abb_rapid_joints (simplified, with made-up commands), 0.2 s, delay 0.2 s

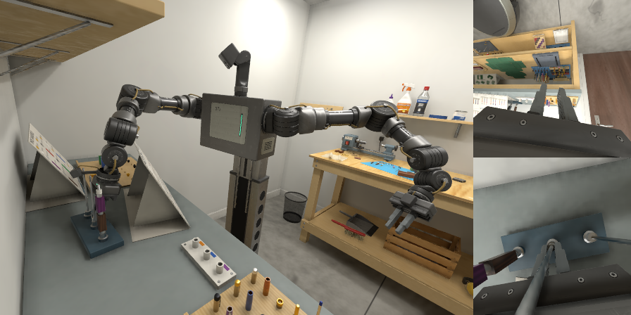R joints 97 2 -121 68 -59 0 -14, 671 -88 924, 31 -4 -95, -12 -99 0, 12. L joints 72 131 -110 88 -35 51 27, 94 702 975, 59 -32 -74, 54 84 7, 22. Torso joints 771. Base. Camera 917 616 1341, -79 -55 -28, -59 80 9
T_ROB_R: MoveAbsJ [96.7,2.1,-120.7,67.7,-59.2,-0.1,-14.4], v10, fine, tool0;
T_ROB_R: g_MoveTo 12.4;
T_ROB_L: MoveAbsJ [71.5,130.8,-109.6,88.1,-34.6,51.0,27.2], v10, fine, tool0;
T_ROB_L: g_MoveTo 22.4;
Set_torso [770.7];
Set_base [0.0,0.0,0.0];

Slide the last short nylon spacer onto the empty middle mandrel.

T_ROB_R: MoveAbsJ [96.5,2.0,-120.7,67.5,-59.0,-0.2,-14.5], v10, fine, tool0;
T_ROB_R: g_MoveTo 27.9;
